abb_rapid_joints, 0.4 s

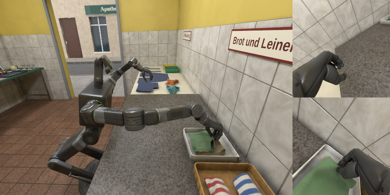R joints 115 37 -110 54 -93 46 -154, 761 -331 67, 16 -1 -99, 99 -5 16, 0, tips 18 39 124, 22 52 126, 6 49 126, -12 47 121, -28 49 109. L joints 141 88 -92 124 91 -76 37, 427 341 193, 19 -15 -97, -98 6 -21, 21, tips 15 -29 124, 21 -65 125, 4 -64 125, -13 -65 121, -28 -67 109. Torso joints 171. Base. Camera 378 -970 604, 2 91 -41, 100 -3 -3
T_ROB_R: MoveAbsJ [115.4,36.5,-109.5,54.5,-93.0,45.6,-153.8], vmax, fine, tool0;
T_ROB_R: g_MoveTo 0.0;
T_ROB_R: Set_thumb [18.4,38.8,124.0];
T_ROB_R: Set_index [21.7,51.9,126.2];
T_ROB_R: Set_middle [5.7,48.9,126.4];
T_ROB_R: Set_ring [-12.5,47.0,121.2];
T_ROB_R: Set_little [-27.8,49.3,109.3];
T_ROB_L: MoveAbsJ [140.6,88.3,-91.8,123.8,91.4,-76.2,37.0], vmax, fine, tool0;
T_ROB_L: g_MoveTo 20.7;
T_ROB_L: Set_thumb [15.1,-28.8,124.3];
T_ROB_L: Set_index [20.7,-64.6,125.4];
T_ROB_L: Set_middle [4.2,-64.4,125.0];
T_ROB_L: Set_ring [-12.9,-64.5,121.4];
T_ROB_L: Set_little [-27.9,-67.1,109.3];
Set_torso [171.3];
Set_base [0.0,0.0,0.0];

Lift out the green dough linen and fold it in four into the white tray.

T_ROB_R: MoveAbsJ [113.3,36.0,-109.2,53.0,-94.0,41.5,-154.0], vmax, fine, tool0;
T_ROB_R: Set_thumb [19.3,71.8,107.1];
T_ROB_R: Set_index [17.9,28.6,114.5];
T_ROB_R: Set_middle [5.0,38.3,119.8];
T_ROB_R: Set_ring [-12.5,47.4,121.2];
T_ROB_R: Set_little [-27.8,50.1,109.3];
T_ROB_L: g_MoveTo 20.9;
T_ROB_L: Set_thumb [14.9,-28.2,124.3];
T_ROB_L: Set_index [20.6,-65.2,125.1];
T_ROB_L: Set_middle [4.3,-64.8,125.2];
T_ROB_L: Set_ring [-12.9,-64.5,121.9];
T_ROB_L: Set_little [-27.8,-67.1,109.3];
